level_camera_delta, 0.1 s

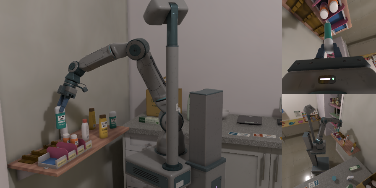R -418 325 1464, -37 87 -32, 66 0 -75, 28. Base. Camera 1501, 0 17 99, 100 2 0

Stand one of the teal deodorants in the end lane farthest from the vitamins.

R488511462500481500490
